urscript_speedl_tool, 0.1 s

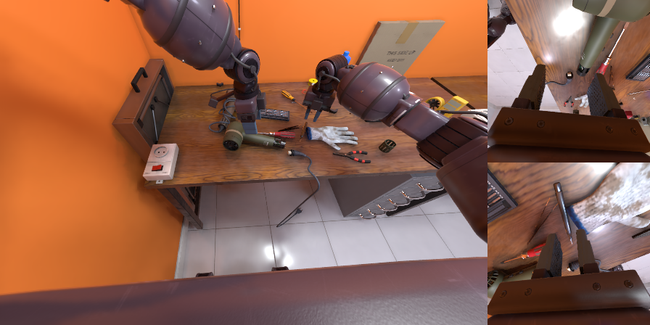R 268 421 518, 0 100 0, 90 0 -44, 23. L 29 353 399, 20 98 -5, 21 0 98, 60. Camera 511, 0 82 57, 100 0 0

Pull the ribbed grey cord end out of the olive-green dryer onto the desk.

speedl(in_tool([-0.067, -0.012, 0.093, 0.01, 0.02, -0.08]), a=5) # right
rq_move(192) # right
speedl(in_tool([0.000, 0.000, 0.000, 0.00, 0.00, 0.00]), a=5) # left
rq_move(93) # left
